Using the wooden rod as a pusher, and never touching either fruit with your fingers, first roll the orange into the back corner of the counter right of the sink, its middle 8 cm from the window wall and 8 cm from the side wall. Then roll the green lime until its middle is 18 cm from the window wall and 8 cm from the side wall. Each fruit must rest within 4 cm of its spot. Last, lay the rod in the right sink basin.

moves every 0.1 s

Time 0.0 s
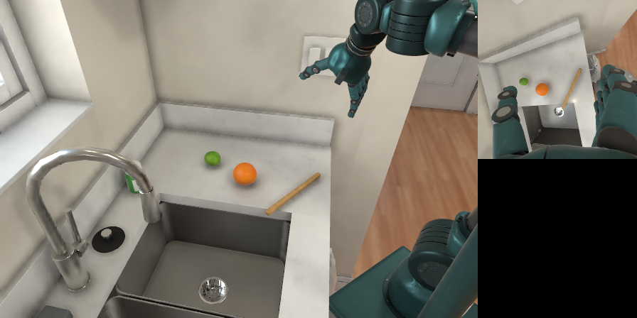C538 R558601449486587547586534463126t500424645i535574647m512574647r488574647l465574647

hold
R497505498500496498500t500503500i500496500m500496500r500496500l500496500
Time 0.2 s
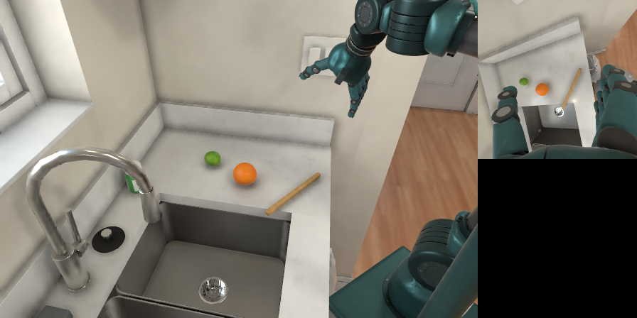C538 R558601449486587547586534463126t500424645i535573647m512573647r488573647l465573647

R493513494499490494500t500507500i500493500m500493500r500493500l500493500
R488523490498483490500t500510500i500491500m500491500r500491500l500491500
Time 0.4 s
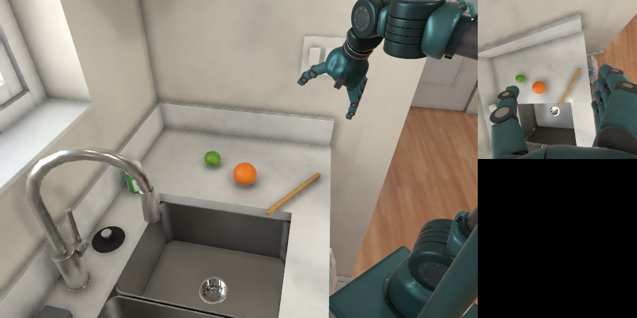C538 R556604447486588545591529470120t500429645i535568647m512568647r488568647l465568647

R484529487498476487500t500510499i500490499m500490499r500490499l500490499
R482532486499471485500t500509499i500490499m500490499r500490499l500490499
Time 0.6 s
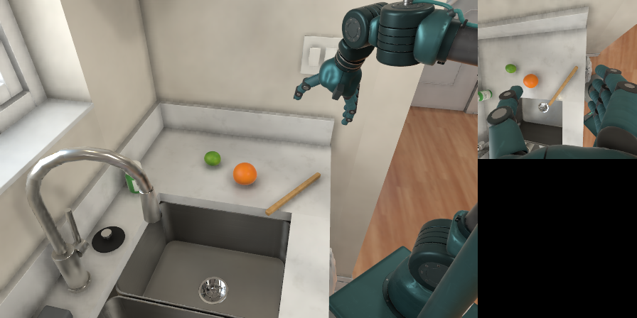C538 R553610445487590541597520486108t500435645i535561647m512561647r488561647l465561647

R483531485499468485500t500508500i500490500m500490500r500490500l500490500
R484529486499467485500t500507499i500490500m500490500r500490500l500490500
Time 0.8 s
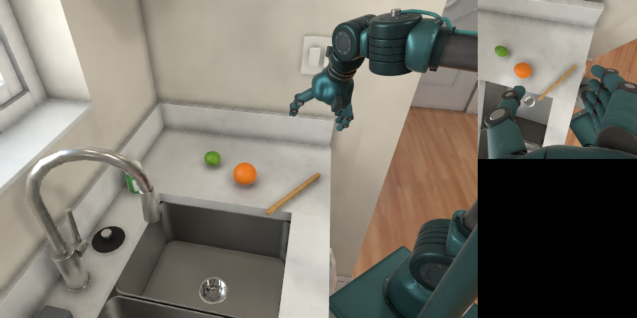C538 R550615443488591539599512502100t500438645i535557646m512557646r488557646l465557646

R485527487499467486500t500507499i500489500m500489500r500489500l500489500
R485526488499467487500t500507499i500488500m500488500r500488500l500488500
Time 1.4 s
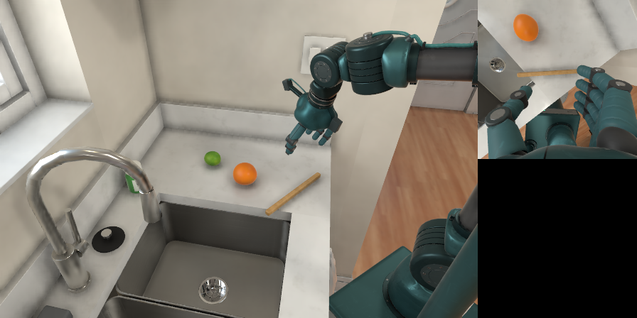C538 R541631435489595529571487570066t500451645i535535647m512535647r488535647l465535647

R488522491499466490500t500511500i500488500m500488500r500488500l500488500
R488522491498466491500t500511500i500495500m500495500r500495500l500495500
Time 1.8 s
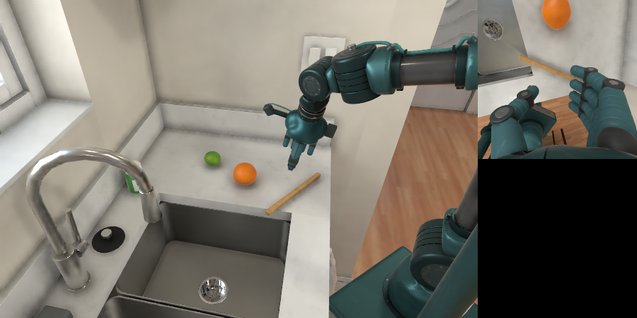C538 R536640431490597522529482594046t500462645i535526647m512526647r488526647l465526647

R489522491498465492500t500512500i500497500m500497500r500497500l500497500
R490522492498465493500t500501500i500499500m500499500r500499500l500499500
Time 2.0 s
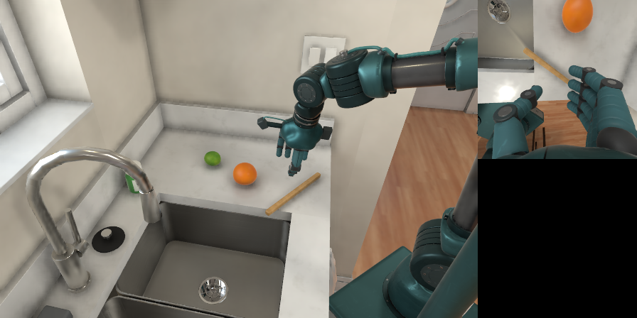C538 R534644429491598518505482598039t500467645i535524647m512524647r488524647l465524647

R490523492497465493500t500507498i500496499m500496499r500496499l500496499
R490525492497465494500t500503499i500499500m500499500r500499500l500499500
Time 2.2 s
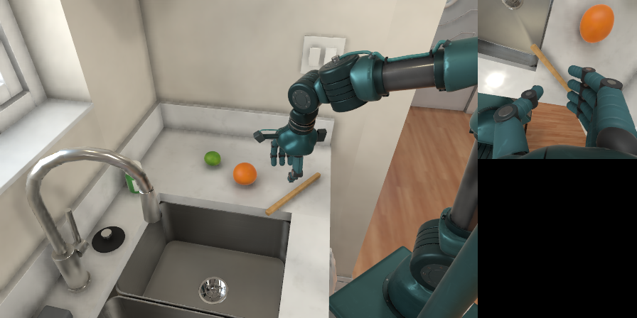C538 R532649428492599514480484597036t500469644i535523646m512523646r488523646l465523646

R490527492496465494500t500505500
R491528493495467495500t500504500
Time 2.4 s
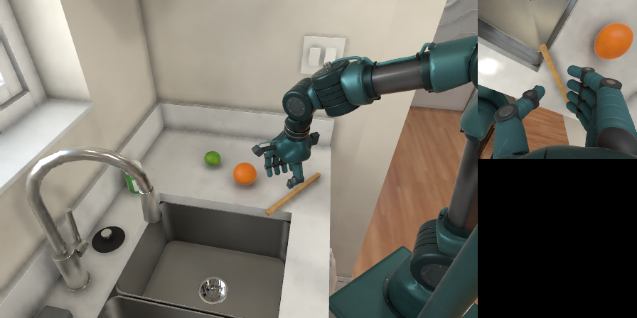C538 R530655426493599510457488590034t500471644i535523646m512523646r488523646l465523646

R491531494494468494500t500506499i500498500m500498500r500498500l500498500
R493532495494475494500t500501500i500501500m500501500r500501500l500501500
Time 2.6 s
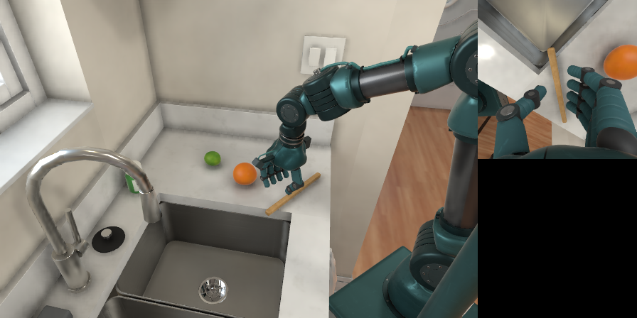C538 R528661425495600504439494579031t500473644i535522646m512522646r488522646l465522646

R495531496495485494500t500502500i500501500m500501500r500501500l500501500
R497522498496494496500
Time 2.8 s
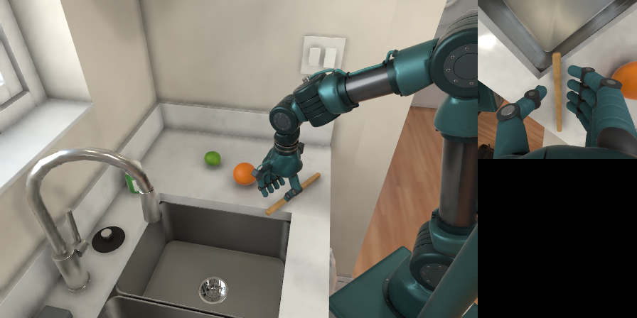C538 R528667424499600501432499574031t500474644i535523646m512523646r488523646l465523646

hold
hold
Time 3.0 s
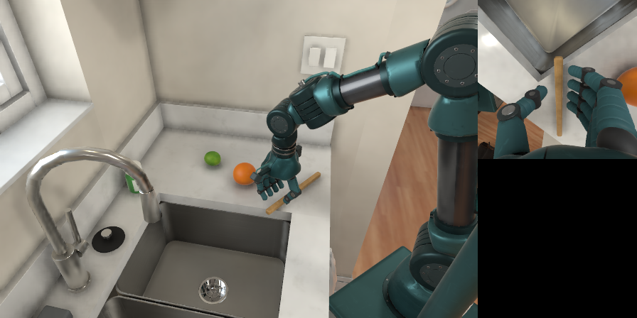C538 R527668424500600500432500573031t500474644i535524646m512524646r488524646l465524646

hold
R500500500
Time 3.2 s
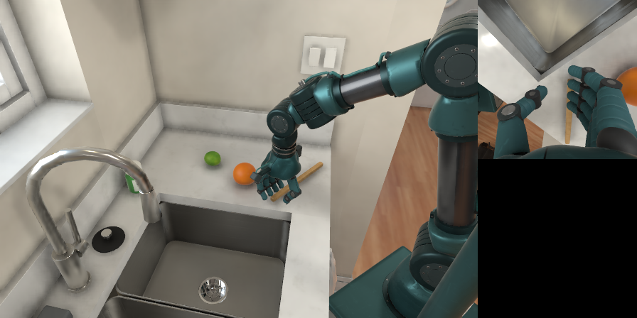C538 R527668424500600500432500573031t500474644i535524646m512524646r488524646l465524646

hold
R500500501
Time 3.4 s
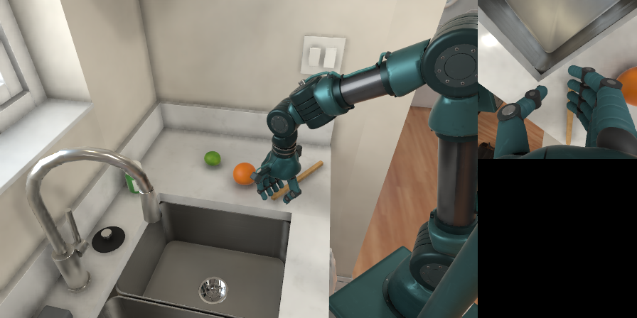C538 R527668424500600500432500573031t500474644i535524646m512524646r488524646l465524646

R501496512502501502500t500499500
R502491527504502504500
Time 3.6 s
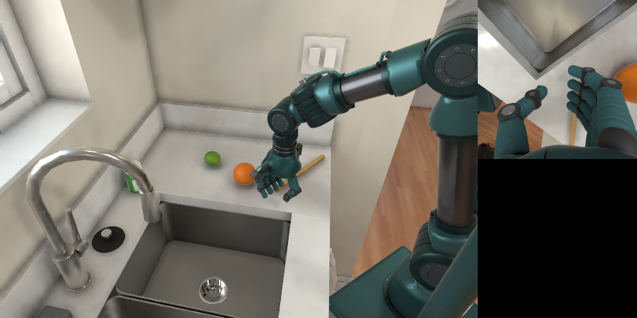C538 R528667427498600501432498574031t500474644i535524646m512524646r488524646l465524646

R503495534505502504500
R502504532
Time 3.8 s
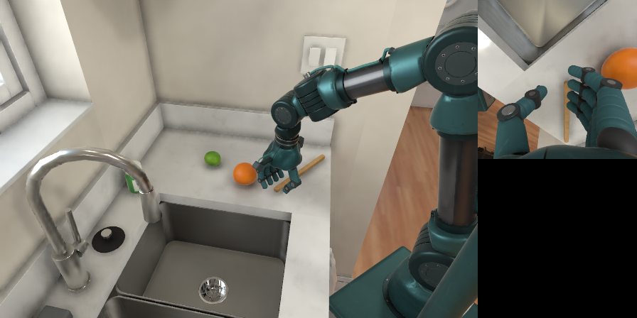C538 R528666434496600504434494575031t500474644i535524646m512524646r488524646l465524646

R501508520502500501500
R500505509
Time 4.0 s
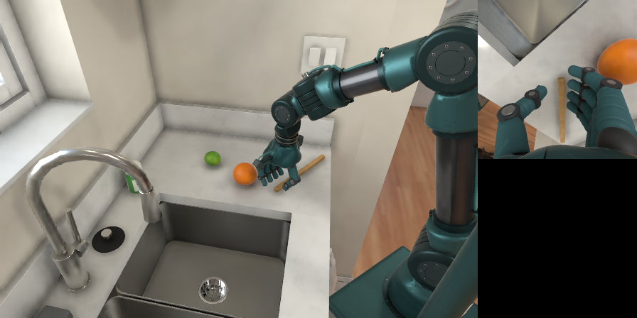C538 R528668437495600505434493574032t500474644i535524646m512524646r488524646l465524646

hold
hold
R500500500
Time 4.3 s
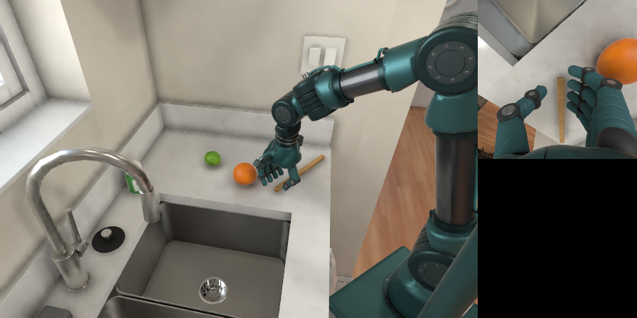C538 R528668438495600505434493574032t500474644i535524646m512524646r488524646l465524646

R502500504
R507502513
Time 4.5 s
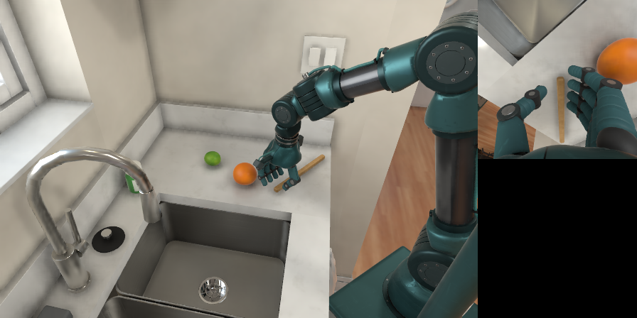C538 R529668438495600506433493574032t500474644i535524646m512524646r488524646l465524646

R512504521500499500500
R514507525
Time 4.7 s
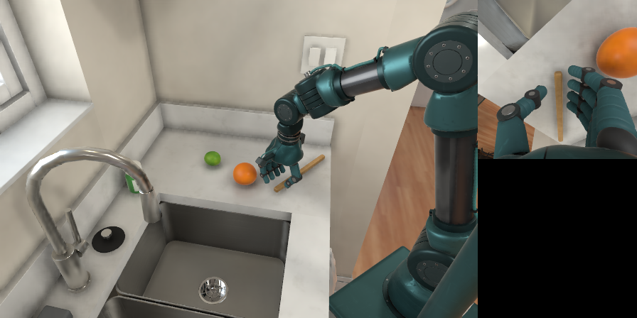C538 R531669442495600505433493574032t500474644i535524646m512524646r488524646l465524646

R512510522
R507515514
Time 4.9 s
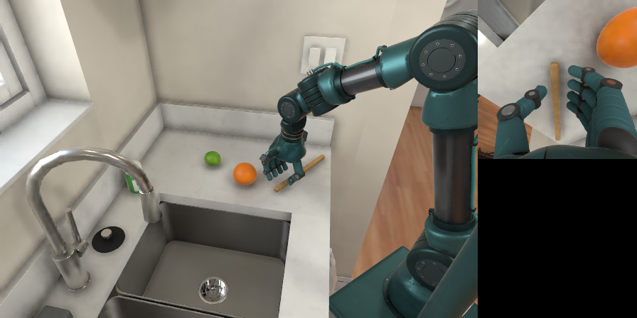C538 R533671446495600505433493574032t500474644i535524646m512524646r488524646l465524646

R503518506
R500518501
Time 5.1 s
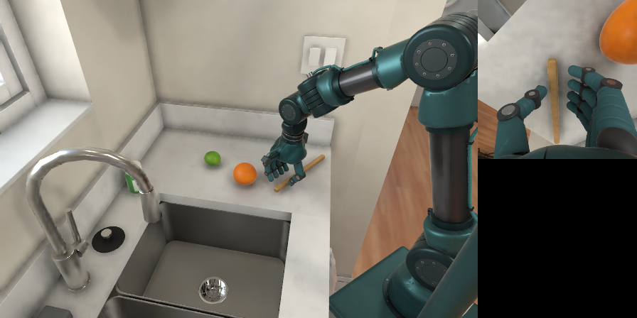C538 R534674448495600505433493574032t500474644i535524646m512524646r488524646l465524646

R500514500
R500508500
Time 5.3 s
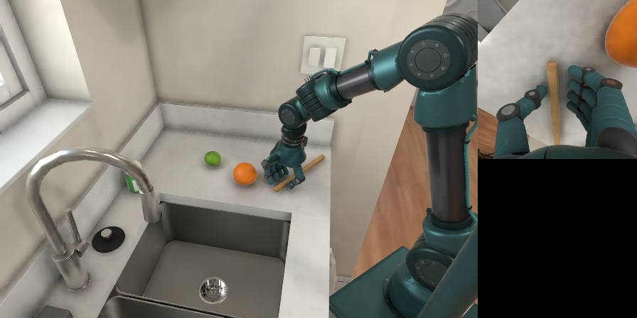C538 R534677448495600505433493574031t500474644i535524646m512524646r488524646l465524646

R500506500t500500501
R500505500500500500500
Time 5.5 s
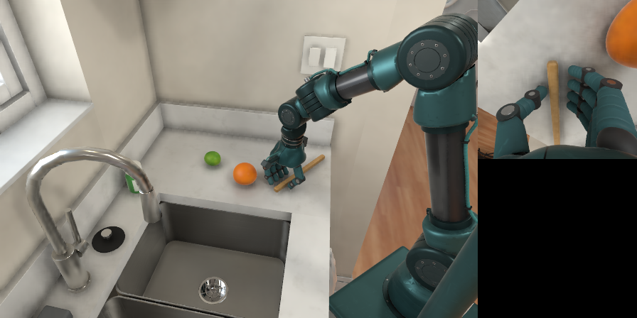C538 R534677448496600505433493574031t500475643i535524646m512524646r488524646l465524646

hold
Rt500499502
Ri500499500m500499500r500499500l500499500
R500503500t500502501i500496500m500496500r500496500l500496500
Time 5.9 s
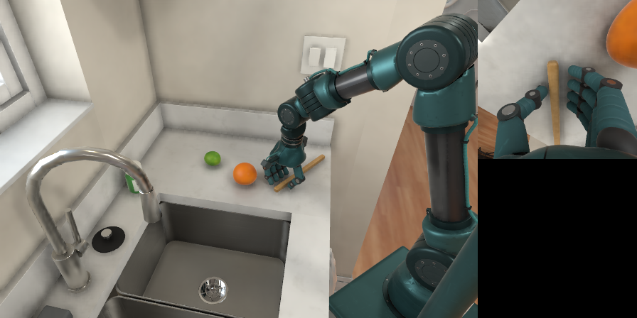C538 R534677448496600504433494574030t500475644i535524646m512524646r488524646l465524646

R500501500t500503501i500495500m500495500r500495500l500495500
Rt500504500i500495500m500495500r500495500l500495500
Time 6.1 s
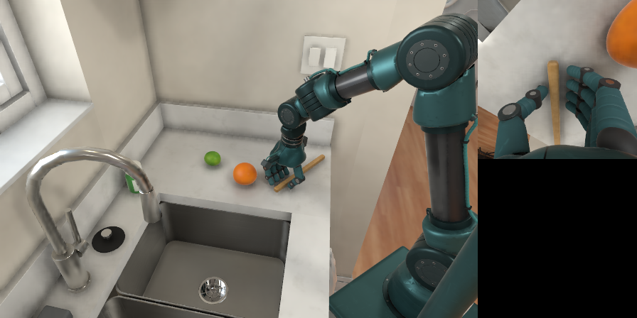C538 R534677448496600504433494574027t500475644i535521646m512521646r488521646l465521646

Rt500504500i500495500m500495500r500495500l500495500
R499501501t500505500i500495500m500495500r500495500l500495500
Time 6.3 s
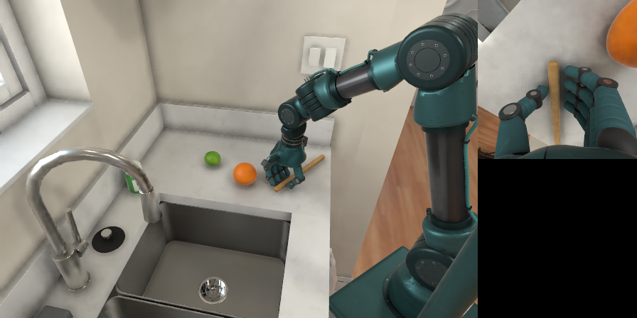C538 R534676448496600505433494574024t500476644i535518646m512518646r488518646l465518646

Ri500495500m500495500r500495500l500495500
Rt500505500i500495500m500495500r500495500l500495500
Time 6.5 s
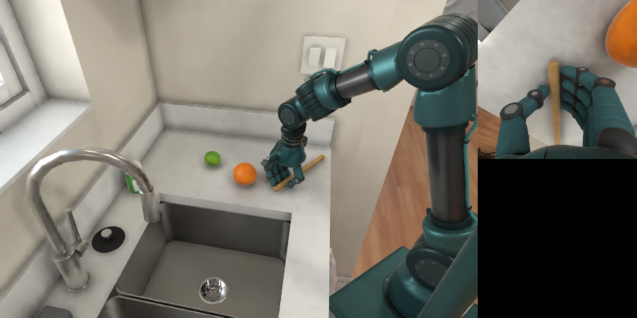C538 R534676448496600505433494574019t500478644i535515647m512515647r488515647l465515647

R500501500t500505500i500495500m500495500r500495500l500495500
Rt500505500i500495500m500495500r500495500l500495500
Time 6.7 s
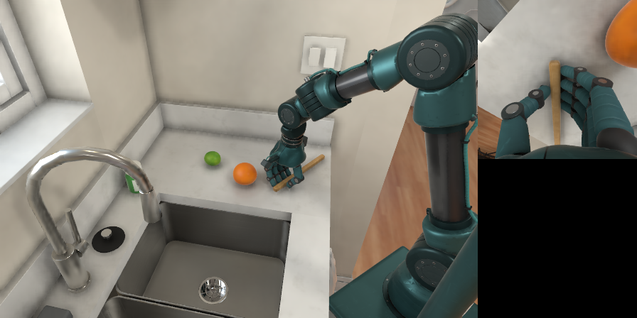C538 R534676448496600505433493574014t500480644i535512647m512512647r488512647l465512647

Rt500501500i500495500m500495500r500495500l500495500
Rt500504498i500499499m500499499r500499499l500499499
Rt500513495i500497498m500496498r500496498l500496498
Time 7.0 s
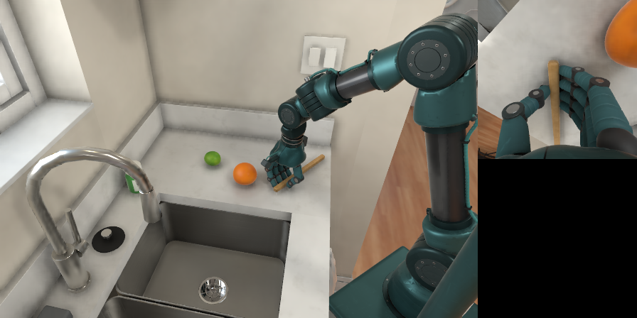C538 R534676448495600505433493574013t500479645i535510647m512510647r488510647l465510647

Rt500522491i500494497m500494497r500493497l500493497
R500500500t500524488i500492496m500492496r500492496l500491496
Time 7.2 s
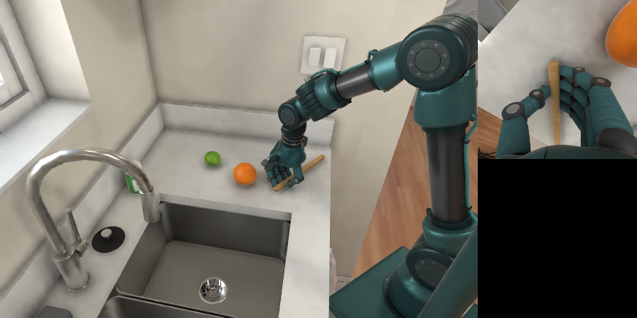C538 R534677448495600505433493574011t500481644i535511646m512511647r488511647l465511647

R499489499t500523489i500491496m500491496r500491496
R496475497502501501500
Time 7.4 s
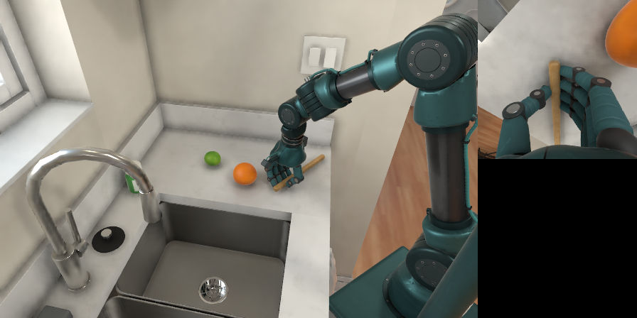C538 R534675448495600505433493574010t500482644i535511646m512511646r488511646l465511646

R486460492506508506500t500522490l500490496
R474453486512516511500
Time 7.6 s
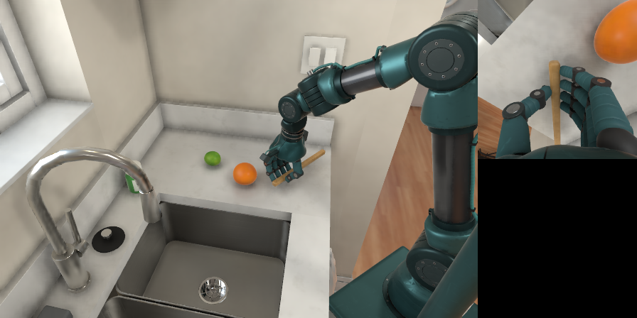C538 R532668447493599508436489576010t500482644i535511646m512511646r488511646l465511646

R460455482516522515500
R450464481518524517500
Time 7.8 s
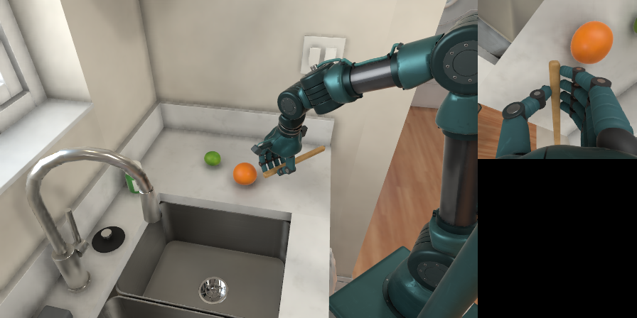C538 R525659444486597521449475582010t500482644i535511646m512511646r488511646l465511646

R441474482518525518500
R436479484519525518500
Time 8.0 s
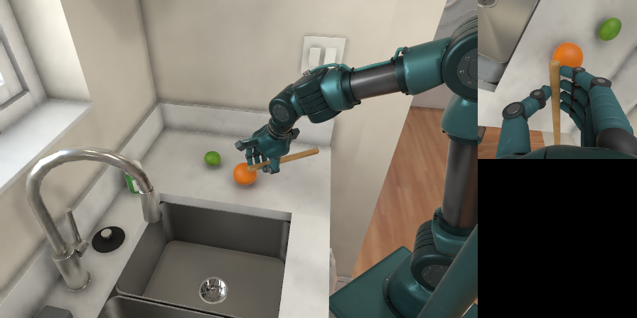C538 R513653441479591535467460585010t500482644i535511646m512511646r488511646l465511646

R432484487519525518500
R432487489518524518500
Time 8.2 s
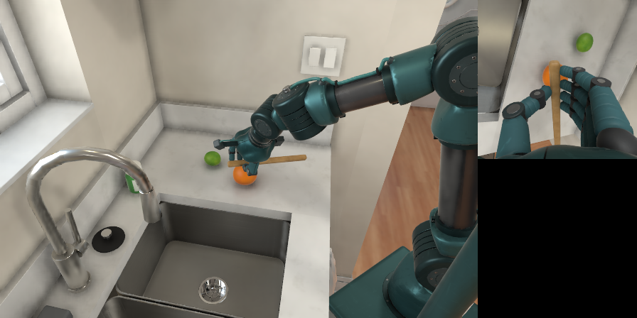C538 R500649438476583550487446584010t500482644i535511646m512511646r488511646l465511646

R430492491518524517500
R432495493518523517500
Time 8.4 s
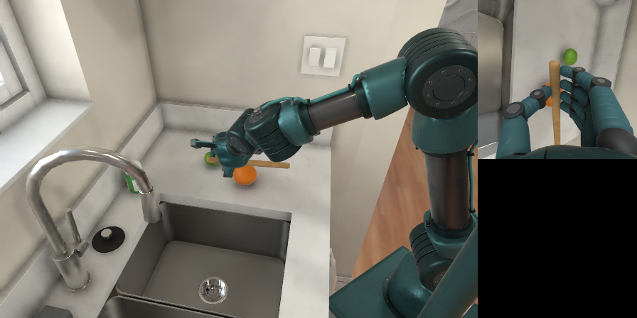C538 R490647437476576560503439579010t500482644i535511646m512511646r488511646l465511646

R444500495516521514500
R463503498513516512500
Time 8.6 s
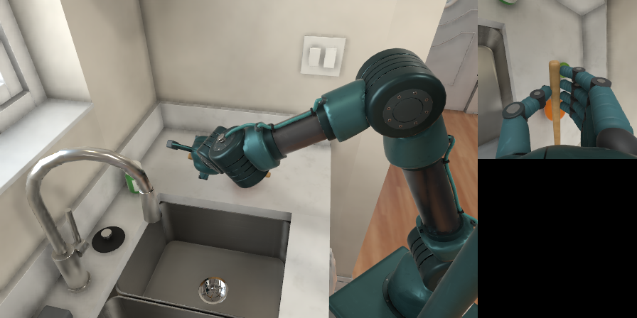C538 R475646436479564574525431567010t500482644i535511646m512511646r488511646l465511646

R481505500509510507500
hold
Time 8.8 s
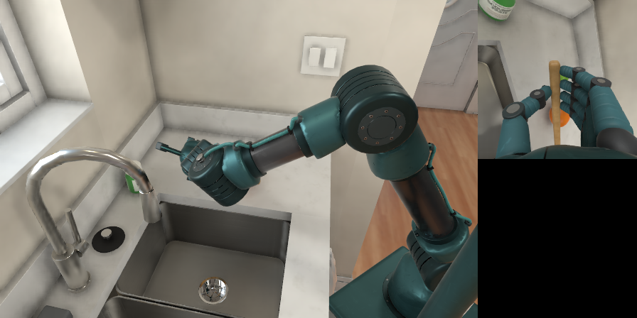C538 R470647436482558579535428561010t500482644i535511646m512511646r488511646l465511646

hold
hold
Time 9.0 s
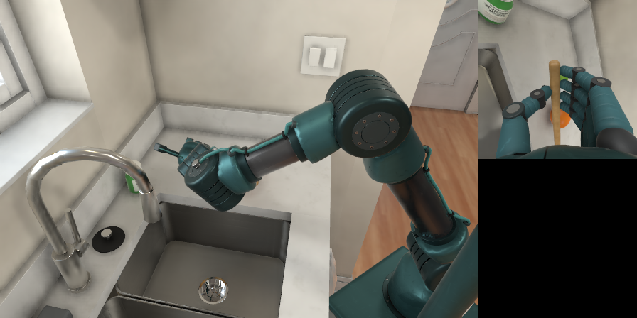C538 R470647436482557580535428559010t500482644i535511646m512511646r488511646l465511646

R500501500
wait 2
R500501500
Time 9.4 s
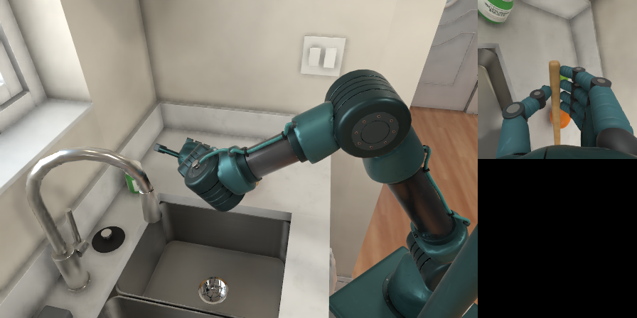C538 R470647436482557580535427559010t500482644i535511646m512511646r488511646l465511646

hold
hold
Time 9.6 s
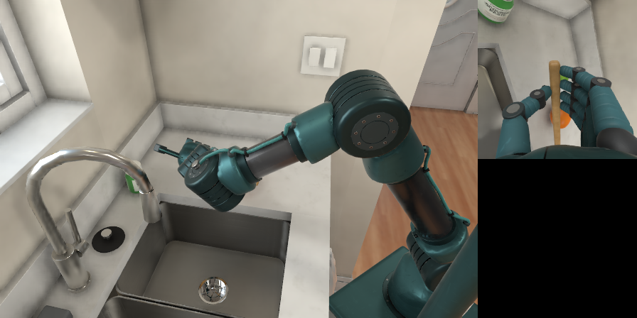C538 R470647436482557580535427559010t500482644i535511646m512511646r488511646l465511646

hold
R502510502500500499500
R503520505499500497500
